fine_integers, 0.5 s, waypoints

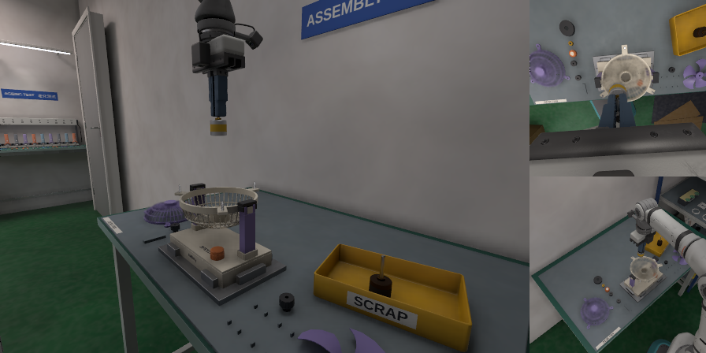R 492 -235 303, 0 0 -100, -26 -97 0, 5. Base. Camera 98 -593 275, 83 53 -19, 54 -84 1
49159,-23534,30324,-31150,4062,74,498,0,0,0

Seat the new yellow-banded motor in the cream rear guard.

46804,-25454,18085,-31173,4069,107,0,-4,0,0
